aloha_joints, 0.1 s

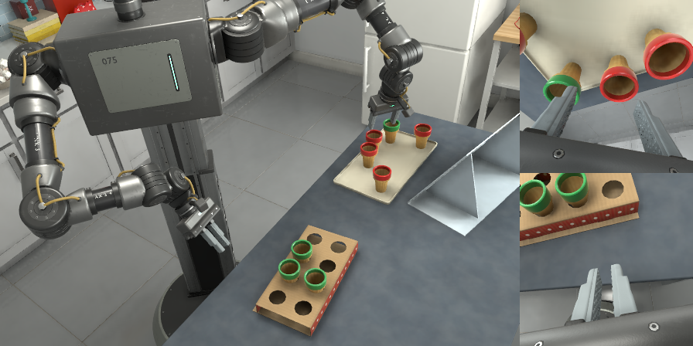R joints 59 1 -103 111 -48 -62 -61, 354 120 973, 38 49 -79, 79 -61 0, 13. L joints 77 121 -123 98 -61 -3 74, -47 679 993, -29 -5 -96, 15 -99 1, 68. Torso joints 922. Base. Camera 1224 216 1905, -77 3 -63, 12 99 -11
[1.336, 2.111, -2.153, 1.711, -1.064, -0.052, 1.292, 0.62, 1.034, 0.023, -1.802, 1.929, -0.846, -1.077, -1.069, 0.12, 0.922, 0.000, 0.000, 0.000]

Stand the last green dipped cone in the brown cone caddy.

[1.362, 2.125, -2.235, 1.509, -1.000, 0.029, 1.105, 0.62, 1.033, 0.025, -1.809, 1.923, -0.829, -1.075, -1.083, 0.12, 0.924, 0.000, 0.000, 0.000]
